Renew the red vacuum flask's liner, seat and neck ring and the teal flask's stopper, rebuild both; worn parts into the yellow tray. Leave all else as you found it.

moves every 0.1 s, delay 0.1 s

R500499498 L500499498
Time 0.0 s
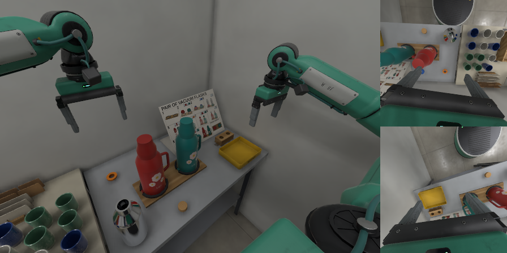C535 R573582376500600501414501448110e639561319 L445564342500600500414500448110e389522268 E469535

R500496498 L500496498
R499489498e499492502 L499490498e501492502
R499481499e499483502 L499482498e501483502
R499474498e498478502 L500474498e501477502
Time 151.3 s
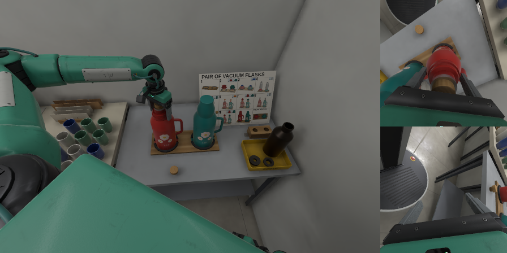C550 R536690262433568529456432558110e551644155 L474628374500600500415500552086e388558341 E527550

L500499498501443500500e500499501
L501499498500442500500
L501498499500441500500
L500499499500441500500
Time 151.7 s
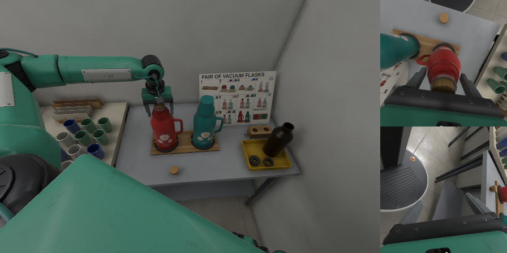C550 R536690262433568529456432558110e551644155 L474628374500600500401500486086e388558341 E527550

L500499499501441500500e500500501
L500499499501441501500
L501498498500442500500
L501499498500441500500e500500501
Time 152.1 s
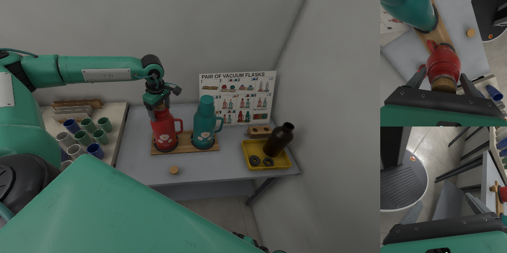C550 R536690262433568529456432558110e551644155 L473628374500600500454500411086e388558341 E527550

L501499499501441500500
L501499499501442500500
L500499498500441500500e499499501
L500499498500441500500
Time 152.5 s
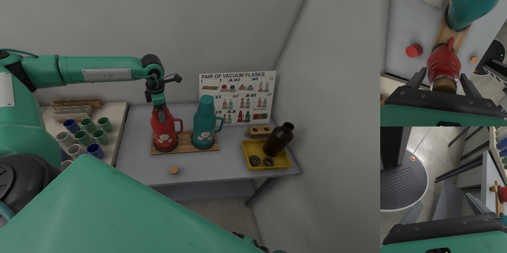C550 R536689262433568529456432558110e551644155 L474628374500600500527500404086e388559341 E527550

L500498499501442501500
L500499499500441501500
L501499499500441500500e501500501
L501499498501442500500
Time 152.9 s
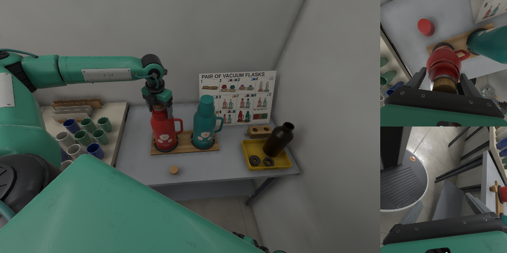C550 R536689262433568529456432558110e551644155 L473628374500600500594500467086e388559341 E527550

L501499498501444500500
L500499498500448500500
L500499499500459500500e501499501
L500499499500472501500
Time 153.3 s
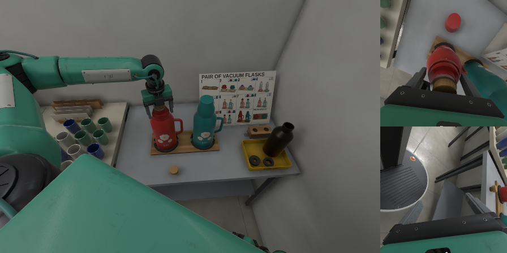C550 R536690262433568529456432558110e551644156 L474628374501600500589500546086e388560340 E527550

L501498499500485501500
hold
hold
hold
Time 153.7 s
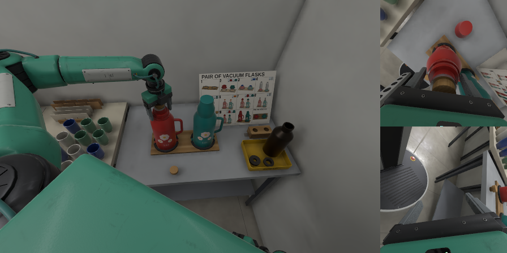C550 R536690262433568529456432558110e551644155 L474628374500600500573500568086e388559341 E527550

L500499499500500500460
L500499499500500500460
L500499499501500500460
L500499498501500500490
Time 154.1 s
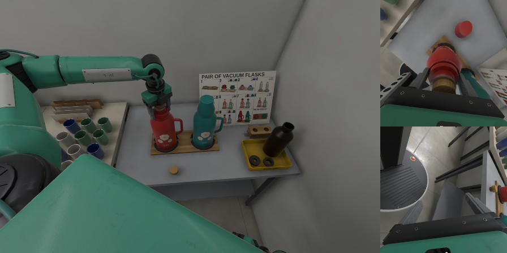C550 R536690262433568529456432558110e551644155 L474628374500600500573500568073e388559341 E527550

L500499498500507500490
L501499499500520500490
L501499499500534500500
L501499499500545499500
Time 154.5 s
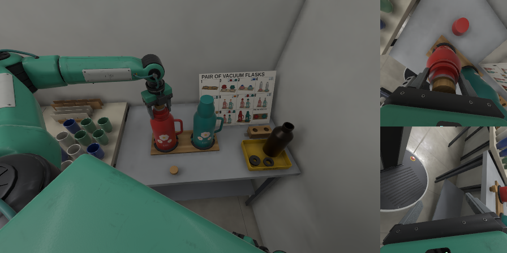C550 R536690262433568529456432558110e551644156 L474628374500600500581501558073e388559341 E527550

L500499499500552499500e499497500
L501500499500556499500
L501500499500556499500
L501500498499556499500
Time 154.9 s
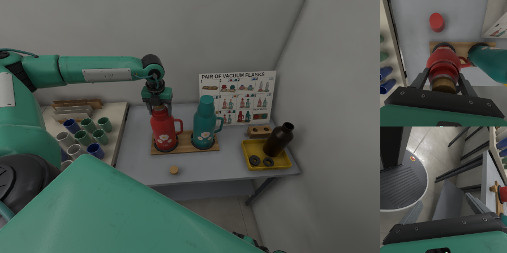C550 R536690262433568529456432558110e551644156 L473628374500600500600500490073e388559341 E527550

L501500499499556499500
L501500498499556500500e500498501
L501500498499557500500
L500500498499557500500
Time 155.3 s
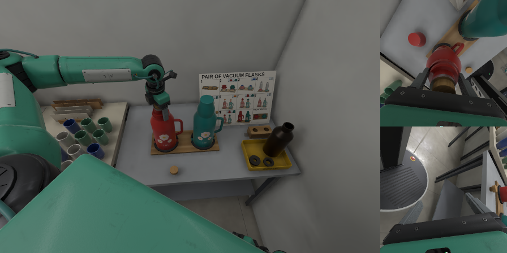C550 R536690262433568529456432558110e551644156 L474628374500600501561501421073e388559341 E527550

L500500499498556500500
L500500498498556500500e501498501
L500500498499556500500
L500500498499557501500
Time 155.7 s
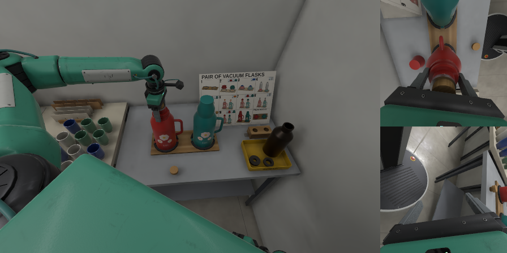C550 R536690262433568529456432558110e551644156 L474629374501600501475501403073e388559341 E527550

L500500498499557501500
L500500499499556501500e502498503
L500500498499554501500
L500499498499549501500
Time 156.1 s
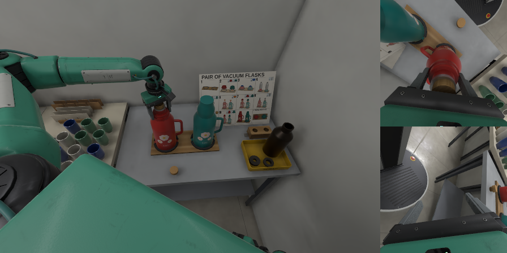C550 R536690262433568529456432558110e551644156 L474629374501600501417501444073e388559340 E527550

L500500498500544501500
L500500499500537501500
L500499499500531502500
L500499499500526502500
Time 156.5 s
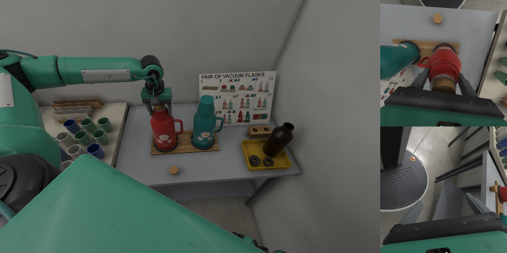C550 R536690262433568529456432558110e551644156 L474629374502600500400501510073e388559340 E527550

L500499498500523501500e502497503
L500499498500522501500
L500499498500519501500
L500499498500513502500
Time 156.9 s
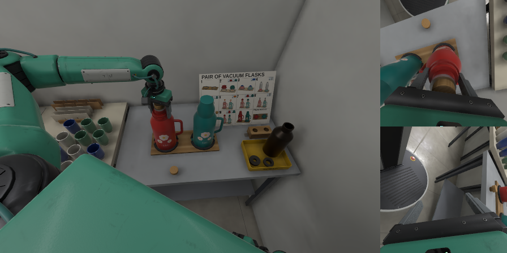C550 R536690262433568529456432558110e551644155 L474629374501600500408501540073e388558340 E527550

L500499499500500500500
hold
hold
L501499498
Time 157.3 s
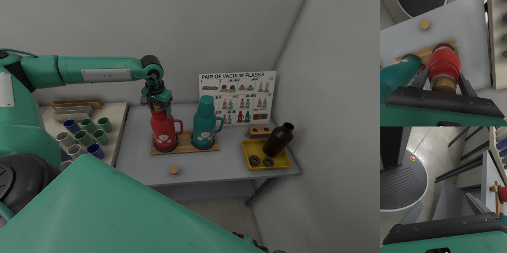C550 R536690262433568529456432558110e551644155 L473629374501600499408501540073e388559340 E527550

hold
L501499498501500500519
hold
hold
hold
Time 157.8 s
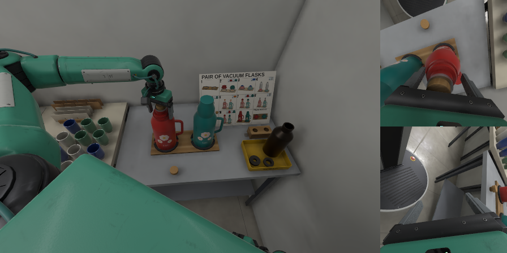C550 R536690262433568529456432558110e551644155 L474629374501600500408501540092e388559340 E527550

L500497499
L500487499
L500474499
L501463499
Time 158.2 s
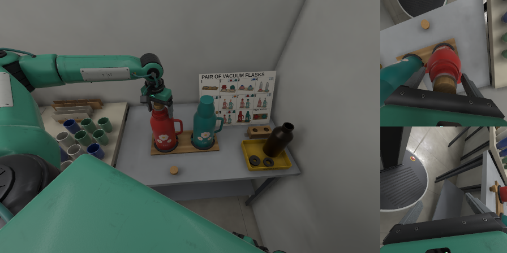C550 R536690262433568529456432558110e551644155 L473626374501600500408501540092e388558340 E527550

L501460499
L501465500
L500477501499499500500
L497493509500494500500
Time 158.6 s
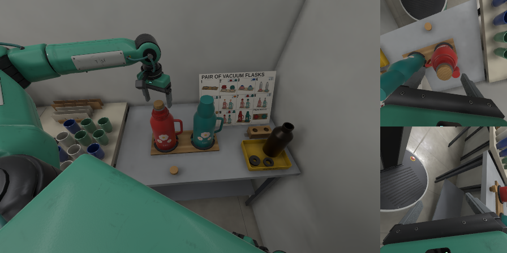C550 R536690262433568529456432558110e551644156 L474611374501600500408501540092e387555340 E527550

L495508517500487500503
L492520525500472500500e504501503
L491528529500457500500
L490531532501450500500
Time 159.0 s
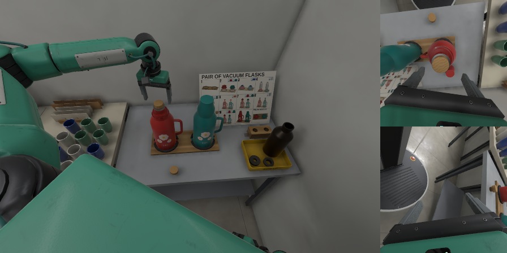C550 R536690262433568529456432558110e551644156 L472614381501600500402501520095e388555340 E527550

L490533531501448501500
L491534531501447501500
L491535530501448500500e512509509
L491537528501448500500e514509510
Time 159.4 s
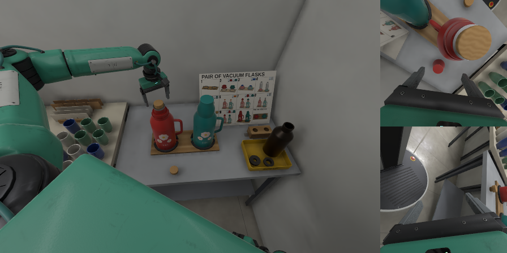C550 R536690262433568529456432558110e551644155 L467630397500600500420500440095e391558343 E527550

L492538525501448500500e515512510
L493540522501447500500e516516510
L494542520501447500500e517516510
L495543516501451500500
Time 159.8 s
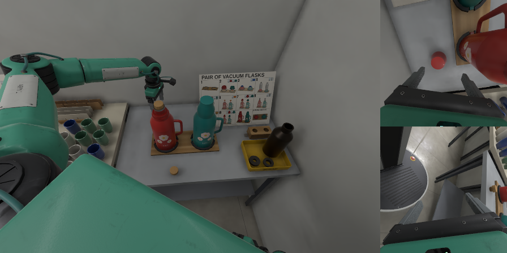C550 R536691262433568529456432558110e551644155 L464648407500600500484500401095e397564347 E527550

L497540511501456500500
L498533506501469500500
L500524502501484500500
L500513499501494500500
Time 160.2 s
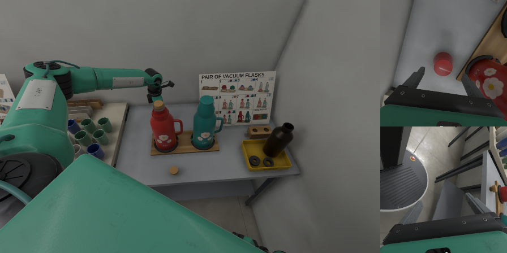C550 R536690262433568529456432558110e551644155 L462663412500600500537500407095e403571350 E527550

hold
hold
hold
hold
L501511500
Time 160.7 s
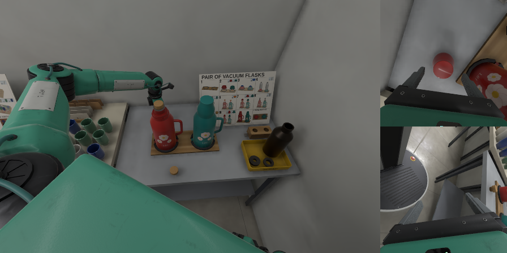C550 R536690262433568529456432558110e551644155 L462666412500600500540501408095e404572350 E527550

L501523500
L501532499499500500500
L501533499
L501530498
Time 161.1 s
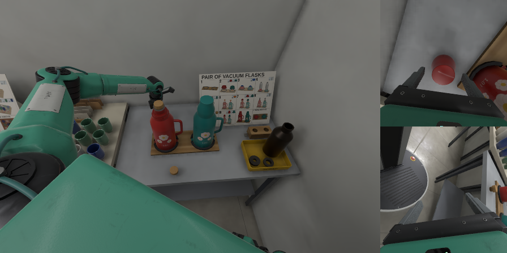C550 R536690262433568529456432558110e551644155 L462672412500600500539500408095e407576351 E527550

L500522499
L500511499
L500502499501500500460
L500498499501500500460
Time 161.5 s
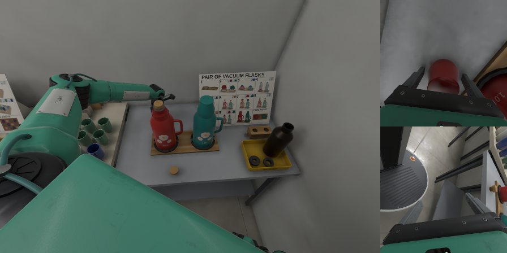C550 R536690262433568529456432558110e551644155 L462684412500600499540499408095e411582351 E527550

L500498499500500500460
L500498499500500500490
L501496499500500500490
L501484499500499500490e497490501
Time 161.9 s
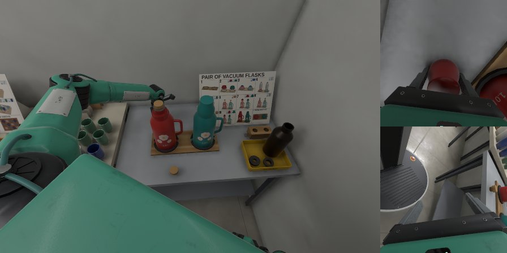C550 R536690262433568529456432558110e551644155 L462684412500600500540500408075e411582351 E527550

L500469499500495500500
L500452498501479500500
L501440497500462500500
L501431496500451500500
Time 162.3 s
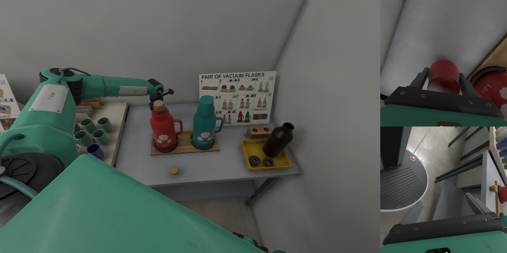C550 R536690262433568529456432558110e551644155 L462676412500600500545500411075e407575351 E527550

L502430495500447500500
L503431492500446500500e487474495
L503430490499445500500
L505430486499445500500
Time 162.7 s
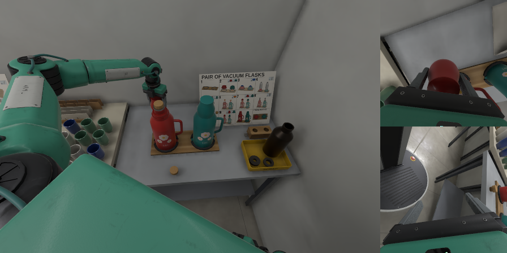C550 R536690262433568529456432558110e551644155 L463645411501600501596500470075e399564348 E527550

L506433481499445500500
L508439473499447501500
L510447465499449501500e490485492
L514462456500452500500e489488491
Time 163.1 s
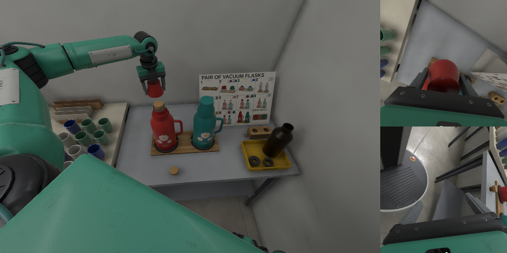C550 R536691262433568529456432558110e551644155 L465618403501600500588499547075e393557344 E527550

L516477450500455500500e489493491
L516488449499459500500e493496494
L514495452499465500500
L511504465499478500500
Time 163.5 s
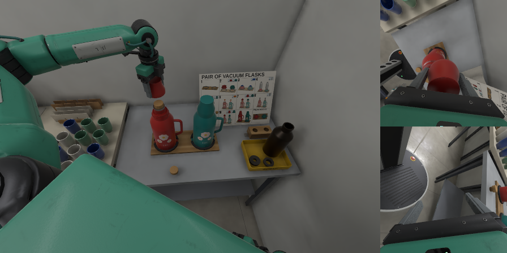C550 R536690262433568529456432558110e551644156 L471606384500600501541499591075e388552340 E527550

L507513479499491500500
L503523491499498500500
L501529496
L501526498
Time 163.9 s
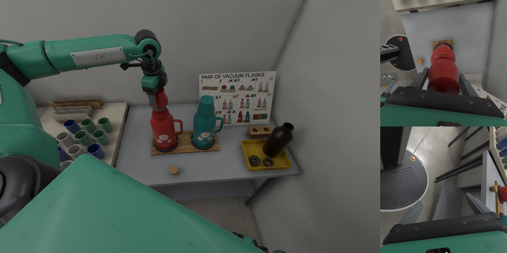C550 R536690262433568529456432558110e551644156 L473611375500600500522500598075e387554340 E527550

L501517498
L501508498
hold
L500499499
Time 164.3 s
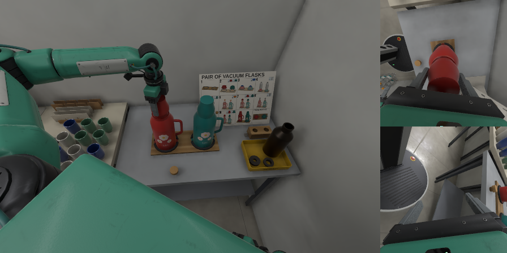C550 R536690262433568529456432558110e551644155 L474620374500600500522500598075e388556340 E527550

hold
hold
L501501499
L501503499
L500504499
